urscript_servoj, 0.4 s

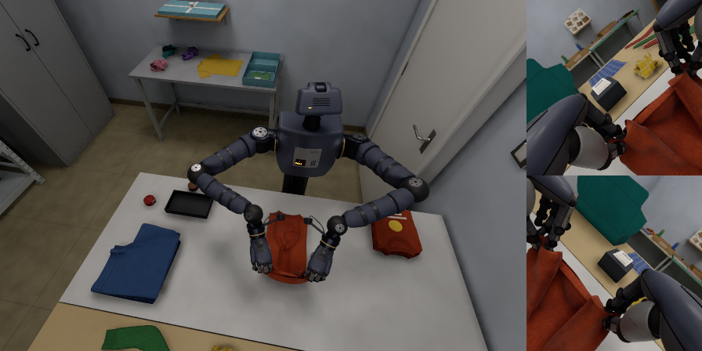R joints 85 51 -85 110 49 -54 55, 614 -145 957, 24 13 -96, 92 28 27, 0, tips 16 39 125, 24 52 126, 7 51 127, -12 47 122, -27 49 109. L joints 107 28 -112 101 50 -43 76, 623 12 957, 22 -16 -96, -89 37 -27, 0, tips 15 -38 124, 23 -51 126, 4 -51 125, -12 -47 122, -28 -49 109. Torso joints 620. Base. Camera 926 -148 1908, -63 -4 -78, -9 100 2
servoj([1.4885, 0.8858, -1.4769, 1.9189, 0.8545, -0.9407, 0.9601]) # right
rq_move(255) # right
set_thumb([0.016, 0.039, 0.125]) # right
set_index([0.024, 0.052, 0.126]) # right
set_middle([0.007, 0.051, 0.127]) # right
set_ring([-0.012, 0.047, 0.122]) # right
set_little([-0.027, 0.049, 0.109]) # right
servoj([1.8593, 0.4963, -1.9493, 1.7648, 0.8759, -0.7486, 1.3193]) # left
rq_move(255) # left
set_thumb([0.015, -0.038, 0.124]) # left
set_index([0.023, -0.051, 0.126]) # left
set_middle([0.004, -0.051, 0.125]) # left
set_ring([-0.012, -0.047, 0.122]) # left
set_little([-0.028, -0.049, 0.109]) # left
set_torso([0.620])
set_base([0.000, 0.000, 0.0000])

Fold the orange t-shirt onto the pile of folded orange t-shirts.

servoj([1.4876, 0.8837, -1.4778, 1.9139, 0.8551, -0.9381, 0.9583]) # right
set_thumb([0.019, 0.076, 0.106]) # right
set_index([0.019, 0.032, 0.117]) # right
set_middle([0.005, 0.038, 0.119]) # right
set_little([-0.028, 0.049, 0.109]) # right
servoj([1.8563, 0.4959, -1.9497, 1.7646, 0.8644, -0.7501, 1.3229]) # left
set_thumb([0.020, -0.073, 0.106]) # left
set_index([0.018, -0.030, 0.116]) # left
set_middle([0.005, -0.042, 0.120]) # left
set_base([-0.083, 0.000, -0.0003])
